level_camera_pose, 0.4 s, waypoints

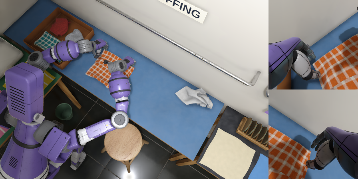R -33 1265 637, 3 100 3, 59 -4 81, 39, tips 15 20 124, 21 74 125, 4 74 125, -12 74 122. L -197 1265 750, 1 100 3, -59 3 -81, 40, tips 15 -20 124, 21 -74 125, 4 -75 125, -12 -73 121. Base. Camera 2126, 1 93 35, 100 -1 0
R492816409503600503559496581039t500500500i500500500m500500500r500500500 L451816437501600503441503419040t500500500i500500500m500500500r500500500 B500500500

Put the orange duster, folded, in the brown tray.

R495820415503600504559495580021t500510499i500494499m500496499r500498500 L454820443501600503441503419021t501491499i500506500m500503500r500502500
